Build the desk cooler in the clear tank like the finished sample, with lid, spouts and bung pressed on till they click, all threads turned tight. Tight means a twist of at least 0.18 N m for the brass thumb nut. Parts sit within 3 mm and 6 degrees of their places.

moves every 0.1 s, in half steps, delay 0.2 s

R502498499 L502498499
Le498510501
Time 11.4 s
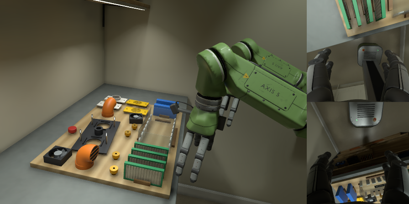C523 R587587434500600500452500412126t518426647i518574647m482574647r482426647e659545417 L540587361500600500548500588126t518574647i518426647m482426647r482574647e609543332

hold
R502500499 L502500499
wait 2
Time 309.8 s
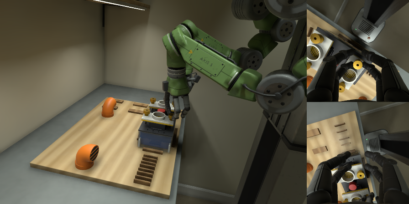C523 R539577461505599510591500458033t518476647i518524647m482525647r482475647e608536470 L532583417515598511535505406016t518516647i518484646m482483647r482517647e584537366

L503500493501556504500
L502500498500522502500
hold
hold
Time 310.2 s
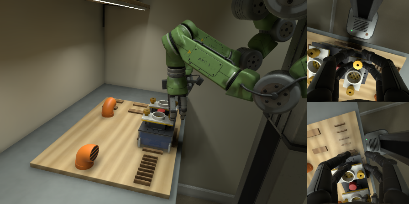C523 R539577461505599510591500458033t518476647i518524647m482525647r482475647e608536470 L533583416516599506501506400016t518516647i518484646m482483647r482517647e583538367

L499500496498538502500
L498500490499572504500
L499500492500556502500
L502500498500522500500
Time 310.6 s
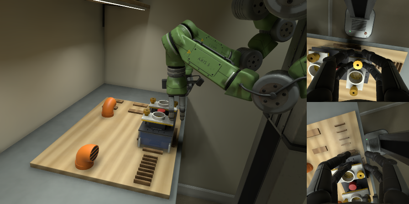C523 R539577461505599510591500458033t518476647i518524647m482525647r482475647e608536470 L532583415516599502483505402016t518516647i518484646m482483647r482517647e582538367

L502500500
hold
L502500500500506500500
L499500496500538502500
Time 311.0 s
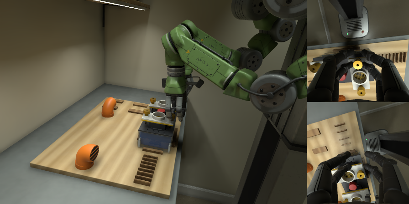C523 R539577461505599510591500458033t518476647i518524647m482525647r482475647e608536470 L532583414515599500467505406016t518516647i518484646m482483647r482517647e581538368

L497500492501568504500
L499500494499554504500
L500500498498522502500
L502500500500504500500
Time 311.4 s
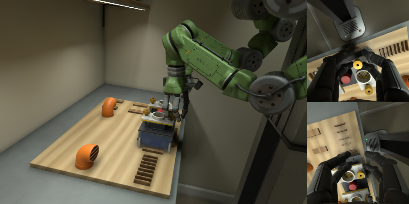C523 R539577461505599510591500458033t518476647i518524647m482525647r482475647e608536470 L532583413513599495438504422016t518516647i518484646m482483647r482517647e581539368

hold
L500500498500506500500
L497500496500538502500
L495500493501568504500
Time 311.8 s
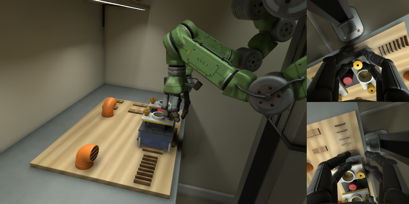C523 R539577461505599510591500458033t518476647i518524647m482525647r482475647e608536470 L532583413512599495436504423016t518516647i518484646m482483647r482517647e581539368

L495500495499554504500
L498500498498522502500
hold
hold
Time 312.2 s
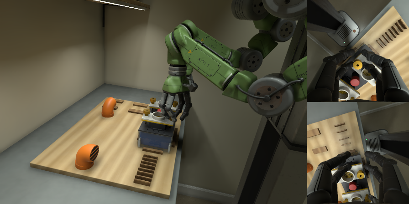C523 R539577461505599510591500458033t518476647i518524647m482525647r482475647e608536470 L531583412508599491414502449016t518516647i518484646m482483647r482517647e581540368

Lm500516494r500484494
Lm500506498r500494498
Lm500499500r500501500
Lt500502500i500498500m500499500r500501500
Lt500503500i500497500m500499500r500502500
Lt500503500i500496500m500498500r500502500
Lt500503500i500496500m500497500r500503500
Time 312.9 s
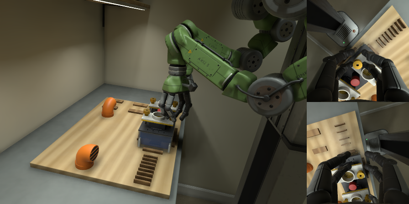C523 R539577461505599510591500458033t518476647i518524647m482525647r482475647e608536470 L530583412508599491414502449018t518517647i518483646m482481647r482519647e581540368

hold
Lt500502500
Lm500500499r500500499
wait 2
L502500500500494500500
L507500503502462498500
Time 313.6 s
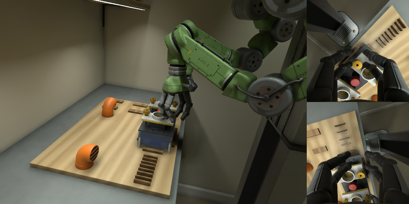C523 R539577461505599510591500458033t518476647i518524647m482525647r482475647e608536470 L530583412508599491414502449027t518521647i518479647m482478646r482522647e581540368

L509498506501426496500
L510498508501406494500e504482499
L508500509501402494500e504496499
L504500511501402496500
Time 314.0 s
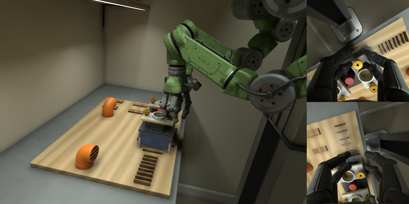C523 R539577461505599510591500458033t518476647i518524647m482525647r482475647e608536470 L532583413513599496445504417027t518521647i518479647m482478646r482522646e581537367

L502498512501402496500
L502498512501404494500
L500500512501404494500
L496498513501402494500
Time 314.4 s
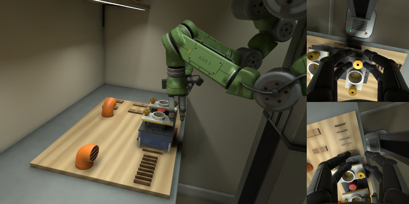C523 R539577461505599510591500459033t518476647i518524647m482525647r482475647e608536470 L533583416516599506504505400027t518521647i518479647m482478646r482522646e582536367

L496498511501410496500
L497500505502444498500
L498500502500478500500
L500498500
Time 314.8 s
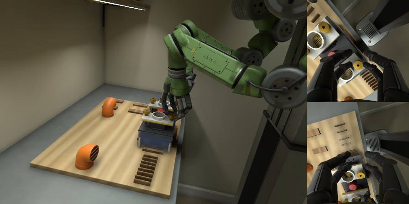C523 R539577461505599510591500458033t518476647i518524647m482525647r482475647e608536470 L532583418513598516564504424027t518521647i518479647m482478646r482522646e585533365

hold
Lm500509500r500491500
L502500500m500522493r500478493
Lm500522492r500477491
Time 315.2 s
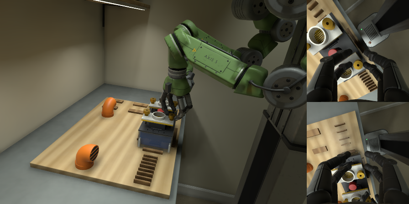C523 R539577461505599510591500458033t518476647i518524647m482525647r482475647e608536470 L531583419512598516568504426027t518521647i518479647m482480646r482520647e586533364

Lm500525488r500474488
hold
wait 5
L505498495500538502500
L507498493501572504500
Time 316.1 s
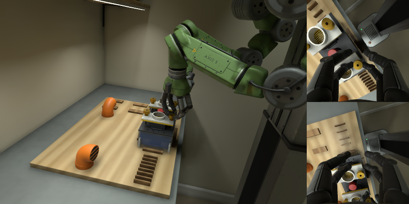C523 R539577461505599510591500458033t518476647i518524647m482525647r482475647e608536470 L532583418512598516567504426027t518521647i518479647m482484646r482517646e586533364

L505498493501556504500
L504498497500522502500
Le491536508
Le491536508
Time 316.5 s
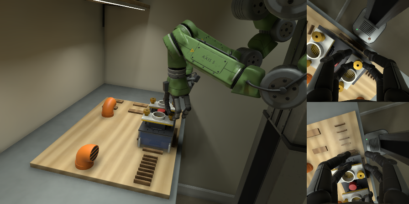C523 R539577461505599510591500458033t518476647i518524647m482525647r482475647e608536470 L532583417515598512539506408027t518521647i518479647m482483646r482517646e585534365

Le491536508
Le491536506
hold
L502496500
hold
L502498500500502500500
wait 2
L503498495500536502500
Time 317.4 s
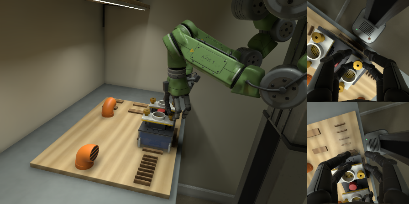C523 R539577461505599510591500458033t518476647i518524647m482525647r482475647e608536470 L533583417515598512538505408027t518521647i518479647m482483646r482517646e585534365

L504498491499566504500
L503498493499552504500
hold
hold
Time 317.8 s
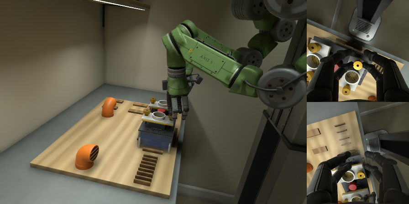C523 R539577461505599510591500458033t518476647i518524647m482525647r482475647e608536470 L533583416516598507509505401027t518521647i518479647m482484646r482518646e583534366

hold
L501498496500524502500
L501498494500544502500
L501498494500536502500
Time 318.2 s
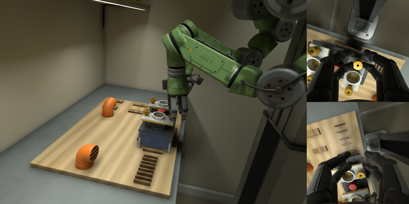C523 R539577461505599510591500458033t518476647i518524647m482525647r482475647e608536470 L533583416516598506507505400027t518521647i518479647m482483646r482518647e583534366

hold
hold
hold
L502498498500518502500
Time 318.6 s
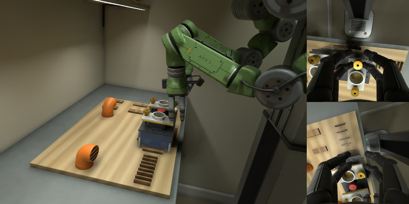C523 R539577461505599510591500458033t518476647i518524647m482525647r482475647e608536470 L533583415516599503487506401027t518521647i518479647m482483646r482518647e583535367

L501498496500534502500
L501498496500528502500
hold
hold
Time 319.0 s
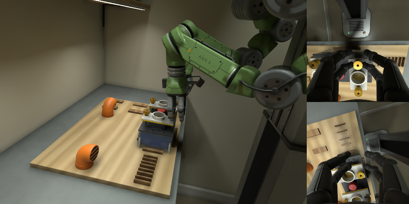C523 R539577461505599510591500458033t518476647i518524647m482525647r482475647e608536470 L533583414516599501474506404027t518521647i518479647m482483646r482518647e582535367

L499498494501540504500
L496498491501574504500
L497498494501558504500
L496498501500524502500
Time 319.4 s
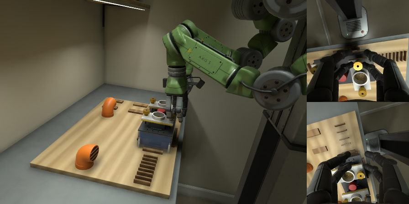C523 R539577461505599510591500459033t518476647i518524647m482525647r482475647e608536470 L533583413515599498455505411027t518521647i518479647m482484646r482518647e582536367

hold
hold
Lm500522490r500476489
Lm500511496r500488496
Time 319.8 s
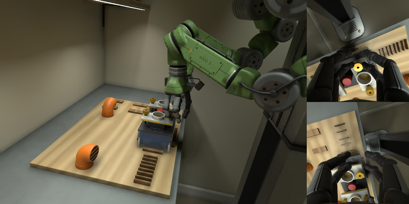C523 R539577461505599510591500459033t518476647i518524647m482525647r482475647e608536470 L533583412513599496440504420027t518521647i518479647m482485646r482518647e582537367

Lm500500501r500499500
Lt500501500i500499500m500499500r500501500
Lt500502500i500498500m500499499r500501499
Lr500500499
Li500499500
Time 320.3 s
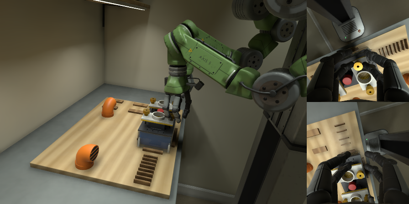C523 R539577461505599510591500458033t518476647i518524647m482525647r482475647e608536470 L533583412513599496440504420027t518522647i518479647m482483647r482520647e582537367

hold
hold
L502500502500488500500
L503500504500466498500r500498500
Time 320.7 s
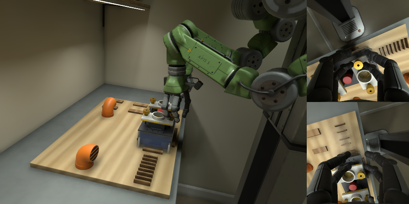C523 R539577461505599510591500458033t518476647i518524647m482525647r482475647e608536470 L532583413513599496440505420031t518523647i518477647m482482646r482521647e581537367

L503500504500466498500
L500498502500482498500
Le498512500
Lm500501500
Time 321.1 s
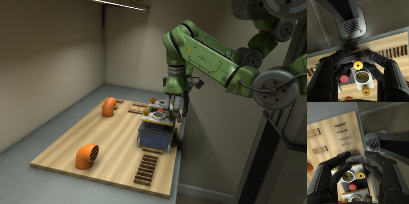C523 R539577461505599510591500458033t518476647i518524647m482525647r482475647e608536470 L532583414514599498454505411031t518523647i518477647m482482646r482521647e582535367

L502500500r500498499
Lm500502501
Lm500522492r500478493
Lm500522492
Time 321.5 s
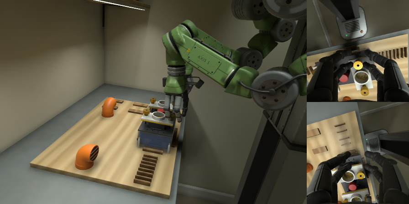C523 R539577461505599510591500458033t518476647i518524647m482525647r482475647e608536470 L532583414515599498456505410031t518523647i518477647m482481646r482521647e581536367

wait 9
L500500500
hold
hold
L497502496500526502500
L495502493501550504500
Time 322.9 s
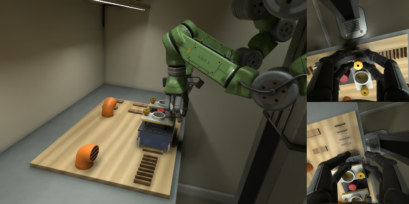C523 R539577461505599510591500458033t518476647i518524647m482525647r482475647e608536470 L532583413515599498456505410031t518523647i518477647m482484646r482519647e581536367

L493502493501562504500
L495502493499560504500
L497502494498540502500
hold
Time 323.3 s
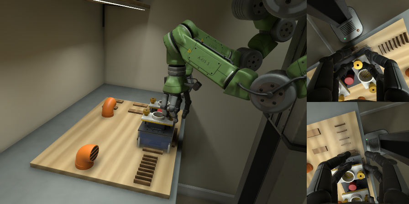C523 R539577461505599510591500458033t518476647i518524647m482525647r482475647e608536470 L531583412511599494428504431031t518523647i518477647m482484646r482518647e581538367

L502500498500502500500
hold
hold
Lm500515494r500486495
Lm500505499r500495499
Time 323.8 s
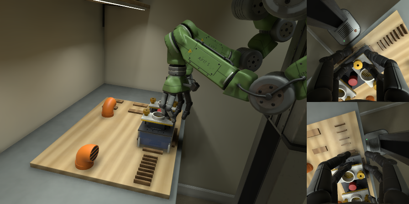C523 R539577461505599510591500458033t518476647i518524647m482525647r482475647e608536470 L531583412509599492420503440031t518523647i518477647m482484646r482518647e581539367

Lm500499500r500501500
Lt500502500i500498500m500499500r500501500
L500502500t500503500i500497500m500499500r500502500
Lm500499500
Lt500499500i500500499
Li500501500
Lt500499500
hold
R500500498 L502496500
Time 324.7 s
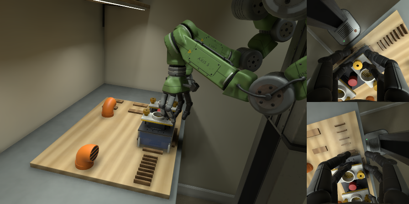C523 R539577461505599510591500458033t518476647i518524647m482525647r482475647e608536470 L531583412510599492420503440033t518524647i518475646m482480647r482521647e581539367

R499502492500494500500 L500480500500498500500
R497506484502486500500 L498466500500492502500m500498500r500502500
R494508481502482500500 L486466501500466502500m500495500r500504499
R494508479500480500500 L472474503501440504500
R494508479500480500500 L464484504503424504500
